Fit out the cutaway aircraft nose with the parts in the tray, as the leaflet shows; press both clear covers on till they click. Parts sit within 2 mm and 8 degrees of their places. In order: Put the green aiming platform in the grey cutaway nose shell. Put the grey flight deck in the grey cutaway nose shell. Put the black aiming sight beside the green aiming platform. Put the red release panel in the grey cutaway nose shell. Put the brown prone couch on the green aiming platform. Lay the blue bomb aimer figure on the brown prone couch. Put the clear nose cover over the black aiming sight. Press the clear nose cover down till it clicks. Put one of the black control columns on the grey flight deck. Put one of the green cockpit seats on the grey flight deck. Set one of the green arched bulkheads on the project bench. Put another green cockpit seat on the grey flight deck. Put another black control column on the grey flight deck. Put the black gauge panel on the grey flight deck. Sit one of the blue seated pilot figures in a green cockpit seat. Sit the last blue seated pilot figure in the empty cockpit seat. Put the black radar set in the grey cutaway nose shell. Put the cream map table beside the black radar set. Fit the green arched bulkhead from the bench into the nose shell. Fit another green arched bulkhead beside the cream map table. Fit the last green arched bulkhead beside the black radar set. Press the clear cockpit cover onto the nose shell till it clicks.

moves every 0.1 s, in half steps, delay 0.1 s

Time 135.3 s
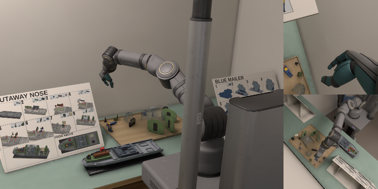C520 R465626616531591528433500574013t513521605i513557605m505536563e531584537

R502648501
R502646501
R501638498
R501618498
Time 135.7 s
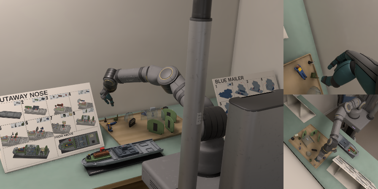C520 R465652617530591527433500574013t513521605i513557605m505536563e532592540

R501594498
R502566501
R500542500
hold
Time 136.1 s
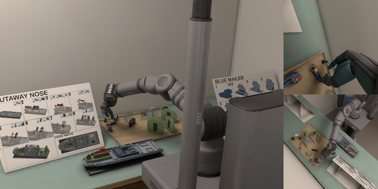C520 R465666616530591527433500574013t513521605i513557605m505536563e530598541

hold
R502500501
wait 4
R501498498
hold
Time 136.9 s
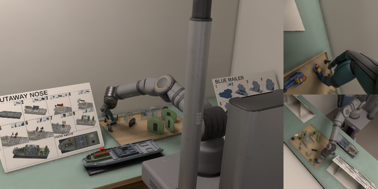C520 R465667616530591527433500574013t513521605i513557605m505536563e530599541

hold
hold
R504504502
R504512504
R506524505
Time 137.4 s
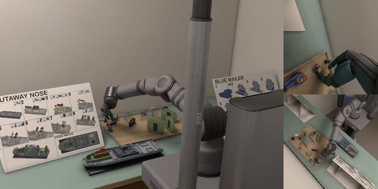C520 R465667616530591527433500574013t513521605i513557605m505536563e530599541

R504532504499498502500
R504530502
R503524499t500503500i500499500
R501514498500500500500t500505500i500497500
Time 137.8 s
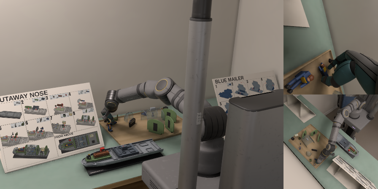C520 R465672617529592527432500574013t513522605i513557605m505536563e530602541

R500508500t500505500
Rt500505500i500497500
Rt500505500i500497500
Rt500505500i499496500
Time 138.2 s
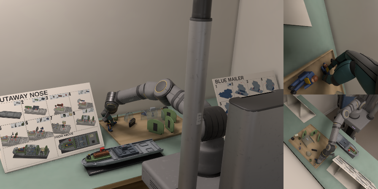C520 R465673617530591527432500574006t512527605i513554605m505536563e529603541

Rt501505500i500496500
Rt501502500i500499500
R502500501t501505498i501497499m500500499
R502492501t501509497i501493498m500500497
R502478501t502511496i502490497
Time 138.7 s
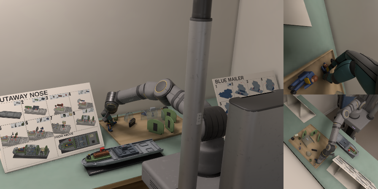C520 R465673617530591527432500574002t512530604i513552605m505536562e529602541

R502452501t501508497i501491497m500500497
R502426501t501504498i501495498m500500497
R500398500t500503499i500496499
R500380500m500500497
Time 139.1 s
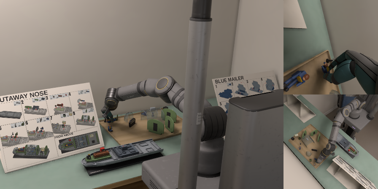C520 R465665617530591527432500574002t513529604i513552605m506537558e531596541

R503378499
R502388496
R501406489
R501422476500502500500
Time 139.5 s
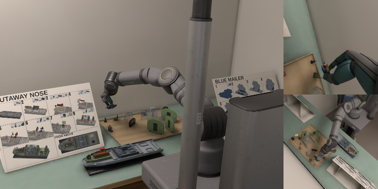C520 R465643616529592527432500574003t512529604i513552605m506537556e533587540

R499436448500506500500
R499444417500508500500
R498458383498512499500
R499472359498514499500t501505499i501495499e524422461
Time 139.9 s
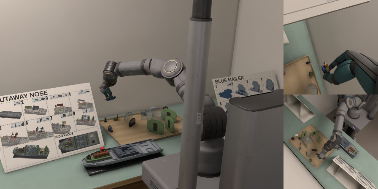C520 R465633604530591527435500576003t512529604i513552605m506537556e537576536

R497490344498514499500t501507498i501494498
R496504337500514500500t501508498i501493498m500501498
R496516337500514500500i501492497
R498526338498516499500t501510497i501491497
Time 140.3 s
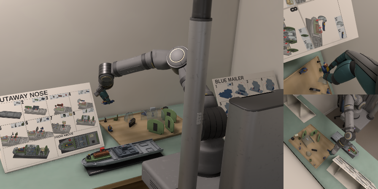C520 R464632580532591524441499581002t512530604i513552605m506537555e539564528

R497534340498516499500m500500498
R496542342498516499500
R494550345498514499500
R496558351498514499500
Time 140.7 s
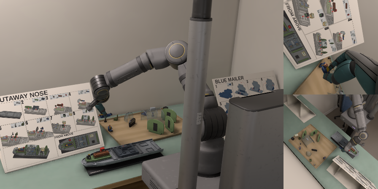C520 R464638553534591521448499586002t512530604i513551605m506537553e534561521

R497564367498512499500e443526485
R498568387500510500500
R501564418500508500500
R501560445500506500500
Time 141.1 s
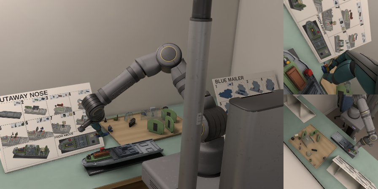C520 R463649530536591519454500589002t512530604i513551605m506537553e524566519

R501548471t501509497
R501536489t500505498i501495498
R501520498t500504499i500497499m500500501
R502508501m500500502
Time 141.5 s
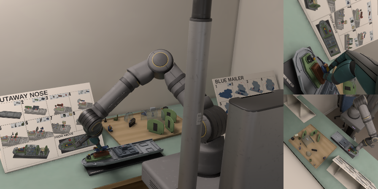C520 R463658525537591518456500590003t512529604i513552605m506537553e520569518

Ri501496499m500500503
hold
hold
R503502499502498501500
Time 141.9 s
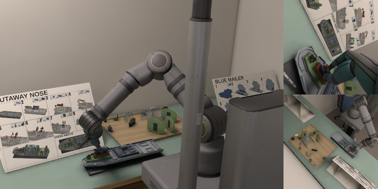C520 R463658525537591518456500590003t512529604i513552605m506537555e520570518

R504506497504498502500
R504508497
R503506499
R503506504
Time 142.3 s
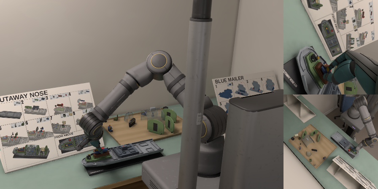C520 R463659524536591520455498589003t512529604i513552605m506537556e519570518

R503506504
R503506504
R503506504
hold
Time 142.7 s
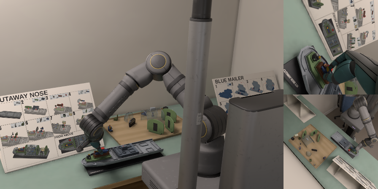C520 R463661524536591520455498589003t512529604i513552605m506537556e519570518

hold
Rt501505499i500495499
Rt501506498i500494498
Rt502507498i501493498m500500499
Rt501506498i501494498
Rt500502500i500498500
Rt500499500i500501500m500500501
Rt500498500i500502500m500500501
Rt500498500i500502500
Rt500497500i500503500
Rt501493500i500505500m500500501
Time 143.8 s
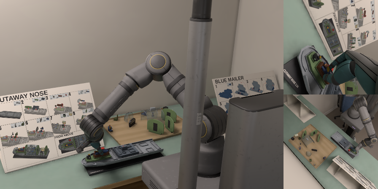C520 R464661525536591520455498589007t511527604i513554605m506537556e519571518

R502498501t501493500i500505500m500499503
Rt501496500i500503500m500500504
Ri500500501m499500505
Ri500499500
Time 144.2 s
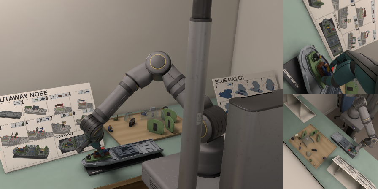C520 R464661525536591520455498589014t512521604i513559605m506537560e519570518

hold
R502496501m500500501
R502488501
R503478504m500500501
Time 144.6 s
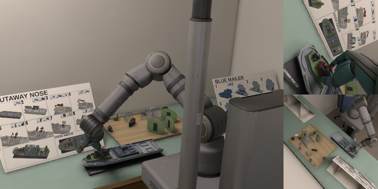C520 R464660524536591520455498589014t512521604i513558605m505537562e519570518

R504466511499502502500
R505462521498504504500t500496500i499504500
R512466544496512509500t500491500i499509500
R519474570493518514500t500486500i500514500
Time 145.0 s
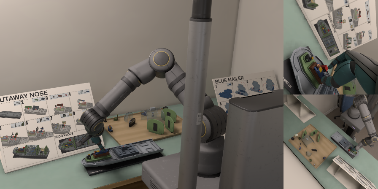C520 R464654529534593517459498591022t512516605i512563605m505537562e523566518

R527482603492528521500t500484500i500516500
R532488628492534525500e560490537
R537492646492540530500
R540496654493542532500
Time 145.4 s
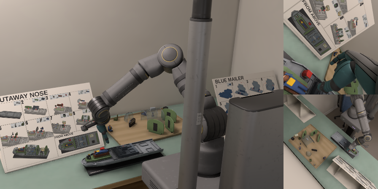C520 R468652547524597508475498597042t512503605i513577605m505537562e532564524

R541498655494544535500
R543500656496544534500
R541502655498544535500
R541504655501542534500
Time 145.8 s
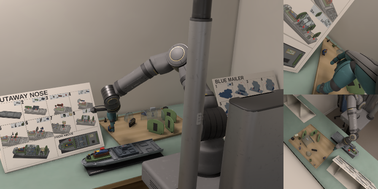C520 R476653576502600501505499600043t512502604i513577605m505537562e541566530

R541506655505542534500
R542506653507542535500
R542508653508544533500
R540510649510542534500
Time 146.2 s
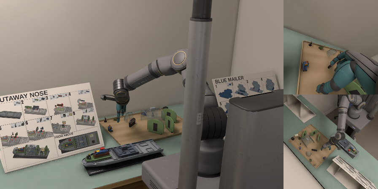C520 R481654600485599505527500596043t512502604i513577605m505537562e545573536

R537514646512540530500
R535516636514538529500
R530516615513534524500
R524516595513528520500
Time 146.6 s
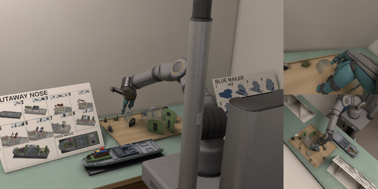C520 R487656624471594516549500587043t512502605i513577605m505537562e544585542

R514514565509518513500
R509514540507512508500
R504508520
R501504507
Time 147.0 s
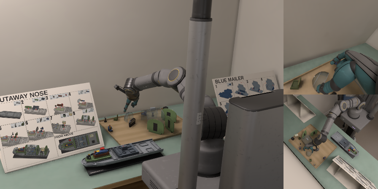C520 R489658633467592523557500582043t512502605i513577605m505537562e542592544

hold
hold
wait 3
R500504500
R500510500502498501500
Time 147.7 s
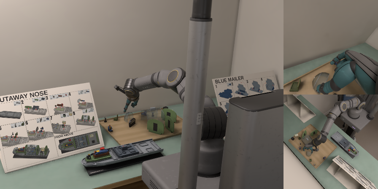C520 R489659633467591523557500582043t512502605i513577605m505537562e541592544

R500524500
R501534498
R501542498
R500544500
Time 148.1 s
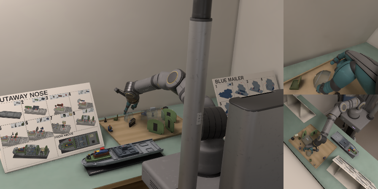C520 R489665633466591523556500583043t512502605i513577605m505537562e541594544

R500534500
R500526500t500502500i500496500
Rt500505500i500494500
R502508501i500494500
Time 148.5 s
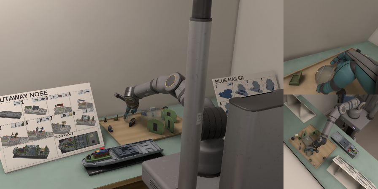C520 R489669633466591523556500583038t512504604i513573605m505537562e540597545

Rt500504500i500494500
Rt500503500i500494500
Rt500503500i500494500
Rt500503500i500495500
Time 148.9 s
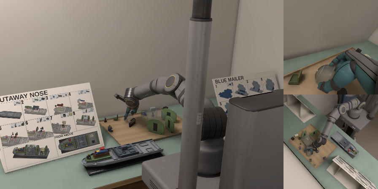C520 R489669633466591523556500583032t512507605i512567605m505537562e540598545

Ri500497500
Rt501507500i501493500m500500498
R501494498t501511500i501490499m500500497
R501488498
R502476501t500512499i501488498m500500497
R502470501
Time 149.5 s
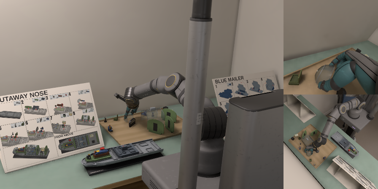C520 R489667633466591523556500583031t513508605i513566605m505537559e540597545

R502470501m500500497
R500476500
hold
Rt501512499m500500498
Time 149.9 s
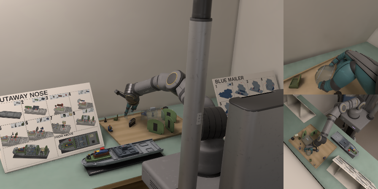C520 R489664633466591523556499583031t512508605i513566605m505537556e541594544

hold
R500498500
Rm500500498
R501496498
R499492493499498502500
R496486485499496502500
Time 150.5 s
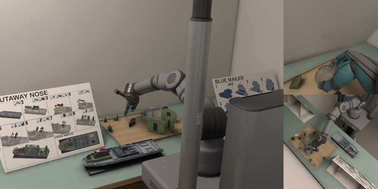C520 R489663633466591523556500583031t513508605i513566605m505537553e541594544

R490476466500490500500
R483470445500486500500e528444489
R475462416500478500500
R469460393500472500500
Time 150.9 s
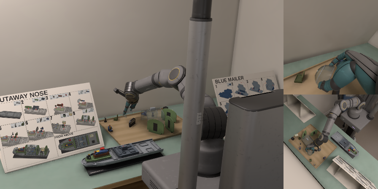C520 R486659625464591521550500587031t513508605i513566605m505537553e545585543

R462460374500466500500
R460462361498462499500
R456464355498460499500
R454466354498460499500
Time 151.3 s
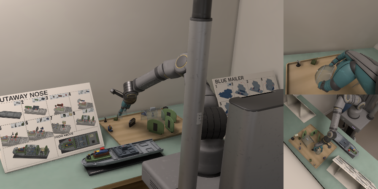C520 R480653605461591514533499594031t513508605i513566605m505537553e549570535

R454468354498460499500
R454472354498460499500e511446452
R455476352497460501500e508454453
R453478352499460502500e503460454
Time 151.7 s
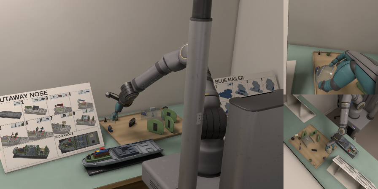C520 R472647580459591505510499599031t513508605i513566605m505537553e551560527

R453482352499460502500e495464455
R453486352500458500500e491470460
R452494353498458499500e487478467
R452500353498458499500e483488476
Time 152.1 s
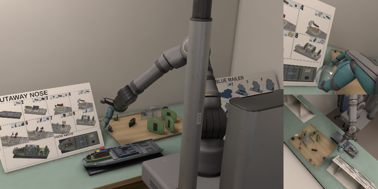C520 R463645550459591494483499599031t513508605i513566605m505537553e550554519

R454510359498462499500
R458520369500464500500
R466534394499470502500
R475544420499478502500
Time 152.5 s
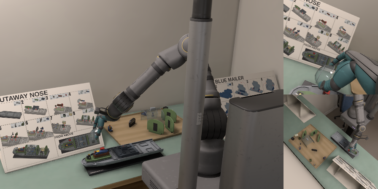C520 R455647527462591485462499593031t513508605i513566605m505537553e544555519

R485552450497486501500
R492552471498492499500
R496546489
R501536498
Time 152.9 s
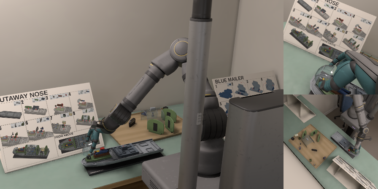C520 R453655520463591482456500590031t513508605i513566605m505537553e539561524

hold
R502508501
hold
hold
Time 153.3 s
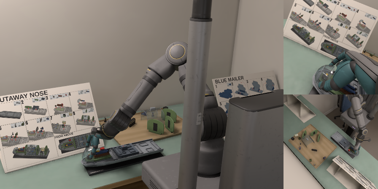C520 R453659520463591482456500590031t513508605i513566605m505537553e537563525

hold
R499500502510500485500e484498488
R496500503517500470500
R496502500516500472500
R496504498508500484500
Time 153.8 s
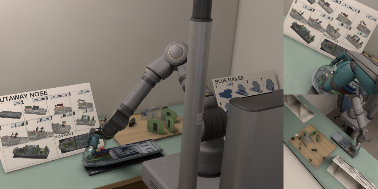C520 R453660520472595488456499590031t513508605i513566605m505537553e534562522

hold
R500502500
R497500501
hold
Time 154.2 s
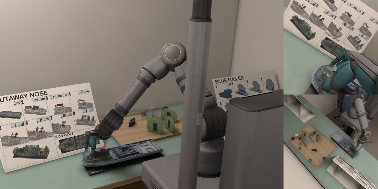C520 R453660520476597489456499590031t513508605i513566605m505537553e532563522

R502502501496500507500
R505504503493500514500
R510504503491504518500
R507504504492506516500
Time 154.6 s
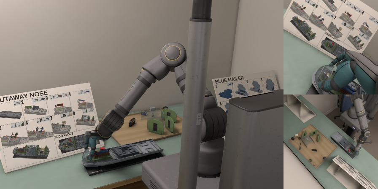C520 R453661520470595487457499590031t513508605i513566605m505537553e534563523

R504502504494498513500
R504502504495488511500
R504502504496494509500
R505502503496506507500
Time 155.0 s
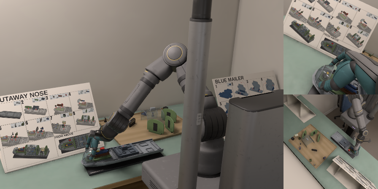C520 R453661520464592483454499589031t513508605i513566605m505537553e536564526

R502502501498504504500
R502502501499494502500
R501502503500494500500
R504502502500500500500
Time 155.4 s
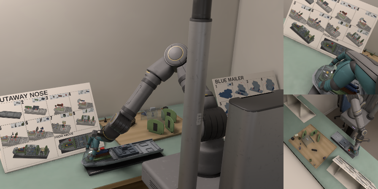C520 R453662520463591482454499589031t513508605i513565605m505537553e537565526

hold
R502502501
R502502501
hold
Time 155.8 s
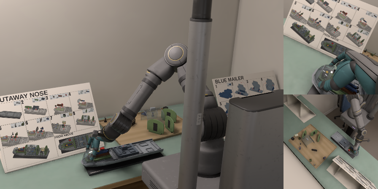C520 R454662521462591482456499590031t513508605i513566605m505537553e536565526

hold
Rt500506500i501494500
Rt499500500i500499500
Rt500499500i500501500
Rt500498500i500501500
Rt500498500i500502500
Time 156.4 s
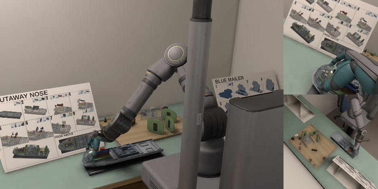C520 R454662521462591482456499590034t514506605i513568605m505537553e536565526

Rt500497500i500503500
Rt500493500i500510500m500499503
Rt500495500i500509500m500500505
Rt499498500m500500505
Ri500501500m500500505
